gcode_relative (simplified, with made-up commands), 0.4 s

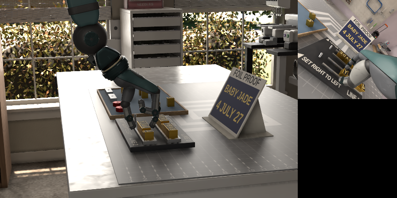R 74 -553 41, 1 -1 -100, -1 -100 1, 18, tips 16 23 124, 16 69 126, 7 44 67. Base. Camera -1034 -364 348, 96 -18 -22, -19 -98 -2

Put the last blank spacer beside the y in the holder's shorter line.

G91 G1 X0.6 Y0.7 Z1.9 A0.0 B0.0 C0.0 S17.2
M100 (thumb) -1.0 0.8 0.0
M100 (index) 0.0 -1.8 0.0
M100 (middle) 0.0 0.8 2.5
